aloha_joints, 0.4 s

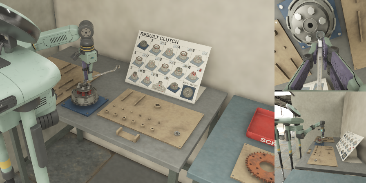R joints -78 108 64 116 64 104 149, 596 106 127, 2 3 -100, 25 97 3, 10. Torso joints 584. Base. Camera -301 -855 856, 68 50 -53, 61 -79 3
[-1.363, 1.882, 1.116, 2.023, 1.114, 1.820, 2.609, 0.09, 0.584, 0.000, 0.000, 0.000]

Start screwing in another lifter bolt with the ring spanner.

[-1.413, 1.949, 1.137, 2.007, 1.063, 1.779, 2.252, 0.00, 0.584, 0.000, 0.000, 0.000]
